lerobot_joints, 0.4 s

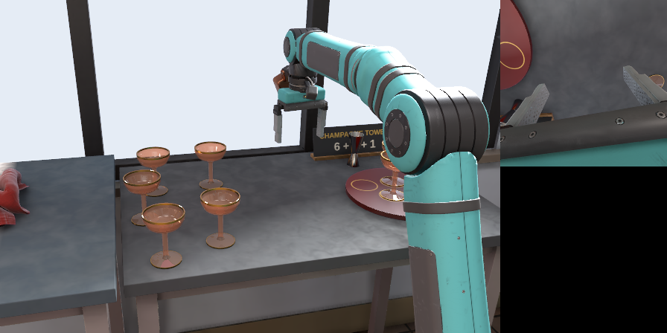R joints 22 18 74 0 88 -9, 780 -295 172, 0 0 -100, 23 97 0, 110. Camera -122 536 600, 74 -55 -39, -59 -80 1
{"j1.pos": 22.3, "j2.pos": 17.7, "j3.pos": 74.0, "j4.pos": -0.2, "j5.pos": 88.0, "j6.pos": -8.9, "grip.pos": 100}

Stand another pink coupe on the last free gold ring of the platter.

{"j1.pos": 15.2, "j2.pos": 24.7, "j3.pos": 64.6, "j4.pos": 0.2, "j5.pos": 90.2, "j6.pos": -6.8, "grip.pos": 100}
